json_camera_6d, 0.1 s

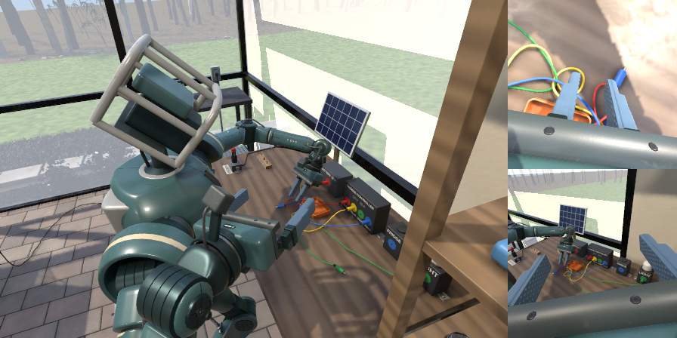R 30 52 469, 54 -41 74, 83 8 -56, 110. L 159 103 1144, -44 87 23, -52 -45 73, 31. Base. Camera 1575, -6 -85 -52
{"right": {"position": [0.030, 0.052, 0.469], "rotation": [-0.171, -0.909, -0.380, 0.825, 0.078, -0.559], "gripper": 0.110}, "left": {"position": [0.159, 0.103, 1.144], "rotation": [-0.734, -0.198, -0.650, -0.521, -0.450, 0.725], "gripper": 0.031}, "base": [0.000, 0.000, 0.000]}

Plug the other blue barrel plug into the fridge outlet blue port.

{"right": {"position": [0.030, 0.052, 0.469], "rotation": [-0.171, -0.909, -0.379, 0.825, 0.078, -0.559], "gripper": 0.110}, "left": {"position": [0.145, 0.098, 1.165], "rotation": [-0.798, -0.261, -0.543, -0.376, -0.488, 0.787], "gripper": 0.031}, "base": [0.000, 0.000, 0.000]}
